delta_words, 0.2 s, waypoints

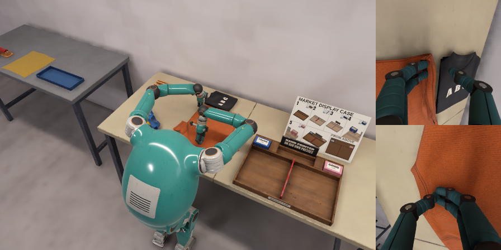R 59 1360 1197, -11 97 -21, 47 23 85, 0, tips 0 -4 145, 12 3 145, -12 2 146. L 109 1336 1568, 24 87 43, 43 -50 76, 40, tips 0 29 145, 12 -28 147, -12 -28 147. Base. Camera 2176, -1 71 71, 100 1 0

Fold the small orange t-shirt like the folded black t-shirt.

R left 6 down 2 near 8 tipaway 0t500507497i500496498m500494498 L right 0t500500500i500500500m500501500 B500500500
